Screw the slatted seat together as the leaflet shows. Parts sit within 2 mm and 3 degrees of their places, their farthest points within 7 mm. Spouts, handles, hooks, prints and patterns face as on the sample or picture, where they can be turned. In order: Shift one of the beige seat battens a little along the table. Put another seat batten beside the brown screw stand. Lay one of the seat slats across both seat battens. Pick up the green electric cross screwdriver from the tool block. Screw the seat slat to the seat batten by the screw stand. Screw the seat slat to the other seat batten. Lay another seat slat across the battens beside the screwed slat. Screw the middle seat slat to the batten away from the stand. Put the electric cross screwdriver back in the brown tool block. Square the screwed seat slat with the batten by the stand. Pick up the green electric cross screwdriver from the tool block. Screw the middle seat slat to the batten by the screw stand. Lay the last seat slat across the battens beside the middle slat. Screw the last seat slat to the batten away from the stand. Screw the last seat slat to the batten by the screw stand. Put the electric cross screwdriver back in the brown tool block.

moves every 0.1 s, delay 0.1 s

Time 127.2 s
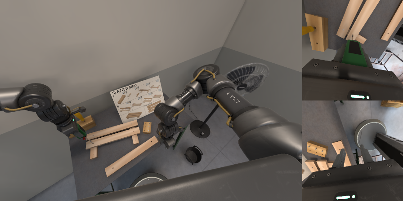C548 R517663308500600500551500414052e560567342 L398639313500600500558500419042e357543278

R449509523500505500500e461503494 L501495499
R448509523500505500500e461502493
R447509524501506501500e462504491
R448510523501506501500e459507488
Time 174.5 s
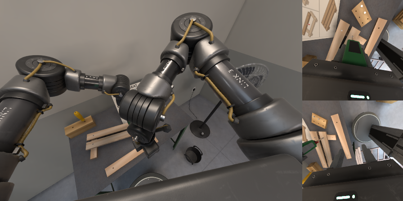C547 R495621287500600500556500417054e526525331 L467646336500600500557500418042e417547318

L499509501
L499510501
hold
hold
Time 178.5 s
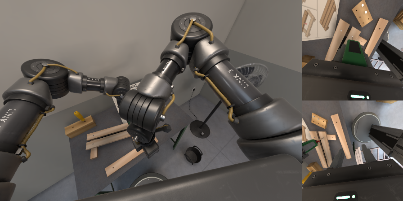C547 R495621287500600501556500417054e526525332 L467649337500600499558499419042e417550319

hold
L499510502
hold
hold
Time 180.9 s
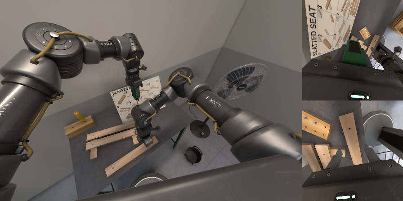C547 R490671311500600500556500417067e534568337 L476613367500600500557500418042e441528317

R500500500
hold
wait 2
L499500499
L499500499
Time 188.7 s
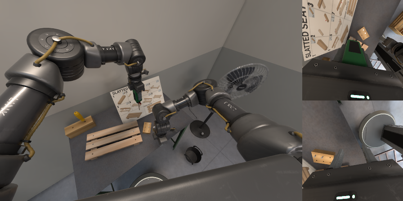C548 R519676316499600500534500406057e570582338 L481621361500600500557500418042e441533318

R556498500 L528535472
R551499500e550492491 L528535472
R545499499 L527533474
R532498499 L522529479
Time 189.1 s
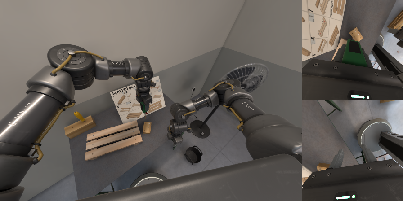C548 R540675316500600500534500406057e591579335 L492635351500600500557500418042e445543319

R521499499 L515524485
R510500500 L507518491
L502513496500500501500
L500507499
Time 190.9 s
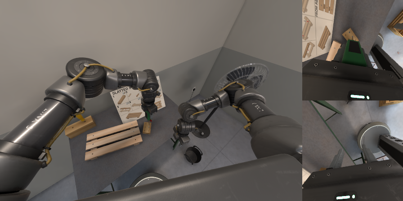C548 R545676316500600500534500406057e597579332 L496646347500600500557500418042e448550319

L499512498
L500510499
L500508499
L500506500
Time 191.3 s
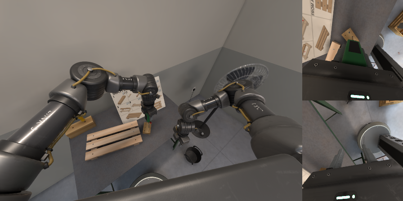C547 R546676316500600500534500406057e597579333 L496650346500600500557500418042e449553319

R500500500
hold
hold
hold
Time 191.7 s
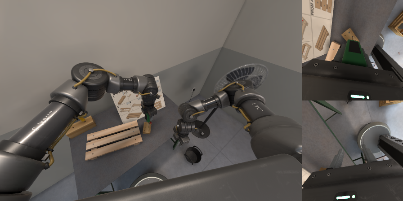C547 R545676316500600500534500406057e597579333 L496651347500600500557500418042e449553319

L500495499
L499485499
L498468500
L494458497
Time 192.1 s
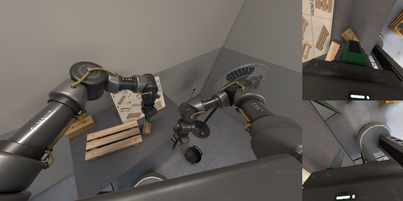C548 R545676316500600500534500406057e597579332 L496649346500600500557500418042e448552319

L480462489
L465474480e458477500
L452488475e447483498
L447496473
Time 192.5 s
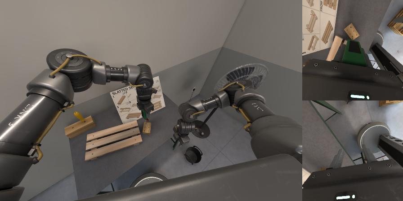C547 R545675316500600500534500406057e597579333 L487634341500600501557501418042e432540319

L445499472
L446499471
L447499470
L447500471e447497484
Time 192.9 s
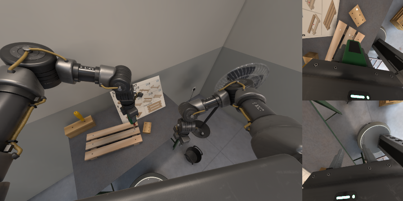C548 R546674315500600500534500406057e598578333 L469633332500600501557500418042e415538317

L447500471e448495481
L446500472e450498478
L447500471e448498474
L447500471e449499470
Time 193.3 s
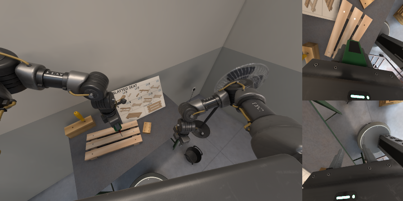C548 R546675316500600500534500406057e598578333 L445634319500600500557500418042e389538307

L447499471e451499466
L447499472e451500462
L447499472e451501457
L448500472e455503454
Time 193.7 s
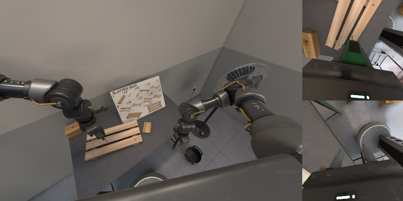C548 R546675316500600500534500406057e598578333 L424634308500600500557500418042e369538291

L454500475e461503455
L461501479e468504459
L475504486e480506473
L488508493e492507489
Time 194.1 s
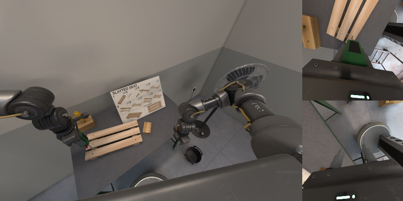C547 R546675316500600500534500406057e598578333 L408634300500600500557500418042e358539278

L497507498
hold
hold
L500499500
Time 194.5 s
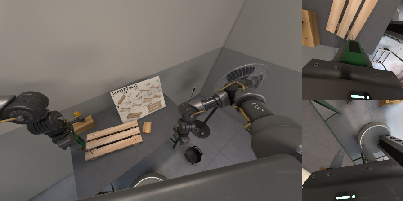C548 R546675315500600500534500406057e597578332 L405637298500600500557500418042e355541275

hold
hold
hold
hold
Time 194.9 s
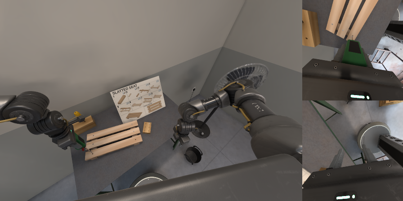C547 R546675316500600500534500406057e598578333 L405637298500600500557500418042e356541275

hold
L501499499
hold
L501499500
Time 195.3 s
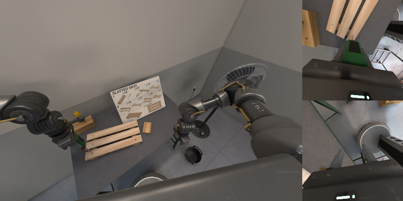C547 R546675316500600500534500406057e598578333 L405637298500600500557500418042e356541275

hold
hold
hold
L499503498
L497508496
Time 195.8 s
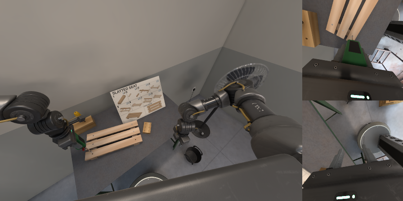C548 R546675316500600500534500406057e598578333 L405637298500600500557500418042e356542276

L497511497
L499510499
L500510500
L501511499
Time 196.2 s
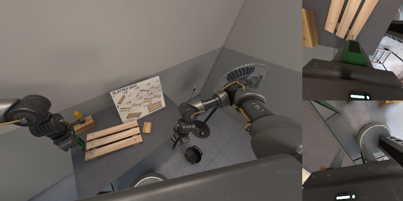C547 R546675316500600500534500406057e598578333 L404641297500600500557500418042e355544275

L501510499
L500508499
L500504500
L500501500
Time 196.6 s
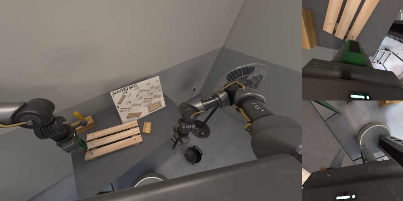C548 R546675316500600500534500406057e597578333 L404646297500600500557500418042e355548276

hold
L500501500
hold
L500503500
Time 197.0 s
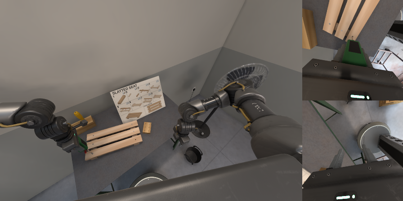C547 R545675316500600500534500406057e597578333 L404646297500600500557500418042e355548276

L498506500
L498508500
L498510501
hold
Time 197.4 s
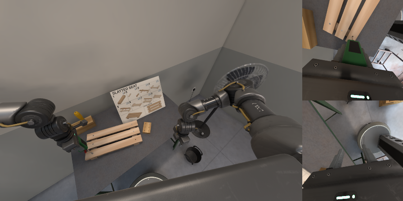C547 R545675316500600500534500406057e597579333 L403646298500600500558500418042e355548276

L497510501
hold
L498511500
hold
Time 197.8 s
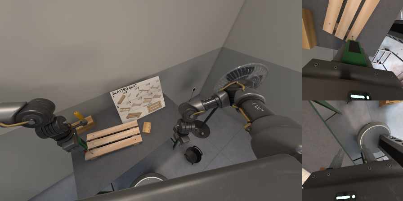C547 R545675316500600500534500406057e597579333 L403646298500600499557499418042e354548276

hold
hold
L498510501
L498510501
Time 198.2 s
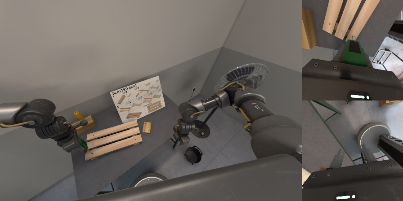C547 R545675316500600500534500406057e597578333 L403647298500600500558500418042e354549277

L498510501
hold
L498510501
hold
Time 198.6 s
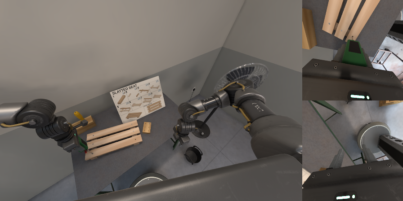C547 R545675316500600500534500406057e597578333 L403647298500600499558500418042e355549277

L498510501
hold
hold
L498510501
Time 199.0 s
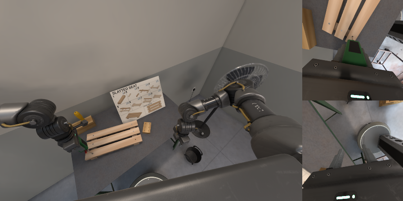C547 R545675316500600500534500406057e597578333 L403647298500600499558500418042e355549277

hold
hold
hold
L498509500
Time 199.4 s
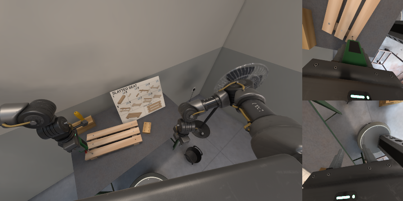C547 R545675316500600500534500406057e597578333 L403648298500600499558499419042e355549277

L498509500
hold
L498509501
L498509501
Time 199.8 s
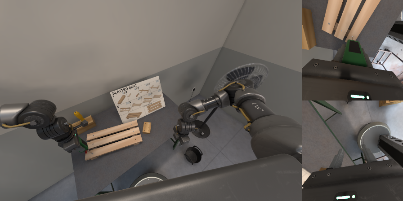C547 R545675316500600500534500406057e597578333 L403648298500600500558500419042e355550277

hold
L498509501
hold
L498509500
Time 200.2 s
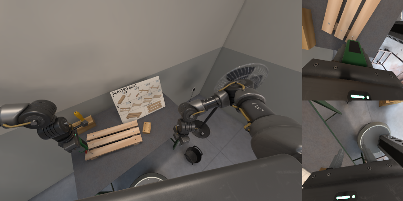C547 R545675316500600500534500406057e597578333 L403648298500600499558499419042e355550277

L498509500
hold
L498509501
L498509501
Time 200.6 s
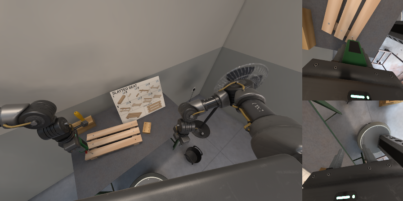C547 R545675316500600500534500406057e597578333 L403649298500600499558499419042e355550277

hold
L498509500
L498510500
hold
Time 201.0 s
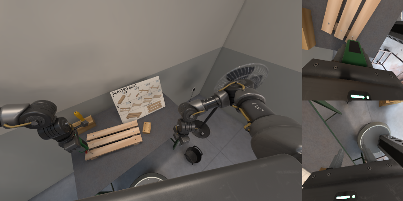C547 R545675316500600500534500406057e597578333 L403649298500600499558499419042e355550277

hold
L498510501
hold
hold
L498501500
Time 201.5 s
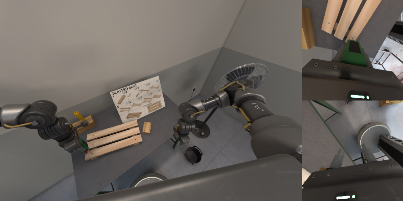C547 R545675316500600500534500406057e597578333 L403649298500600499559499419042e355550277

L499490501e500491499
L507477506e506481507
L518468512e515476518
L536475520e527482534
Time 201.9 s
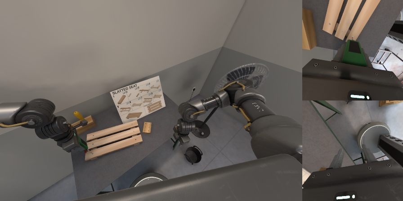C548 R546675315500600500534500406057e598578332 L405645298500600500557500418042e356547276

L547488527e540491546
L553498531e547497550
L553500533e549498546
L552500532e548500540
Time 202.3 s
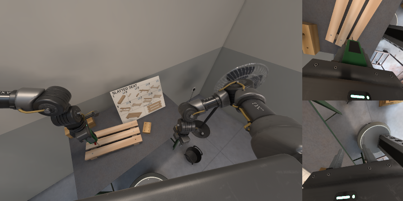C548 R545675316500600500534500406057e597578333 L423639309499600500557500418042e374542297

L551500530e549501535
L552500529e549502531
L552499530e550501527
L552499531e552502524
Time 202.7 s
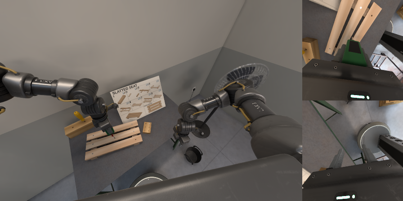C547 R546675316500600500534500406057e598578333 L444639322500600500557500418042e394542310

L552500531e553502521
L551500531e554503518
L551500530e553503514
L552499530
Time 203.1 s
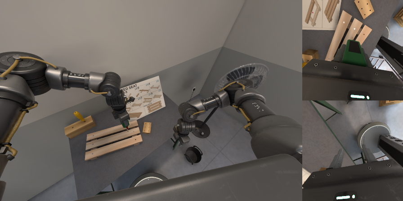C548 R546676316500600500534500406057e597579332 L464641334500600499557500418042e415544317

L553499531
L552499531
L550500530
L544501526
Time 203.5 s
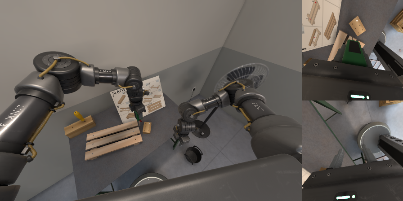C548 R545675316500600500534500406057e597578333 L485640346500600499557500418042e439546320

L535503521
L521507513
L509510507
L501508502
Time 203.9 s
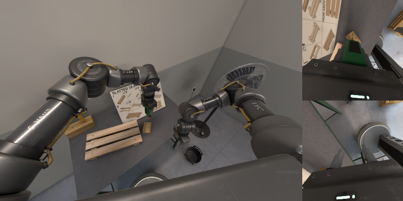C548 R545675316500600500534500406057e597578333 L497642354500600500557500418042e453550318

L499504500
hold
hold
hold
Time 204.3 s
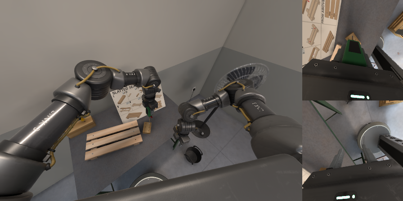C548 R546675316500600500534500406057e598578333 L498644354500600500557500418042e453551318

hold
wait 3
L499498500
hold
hold
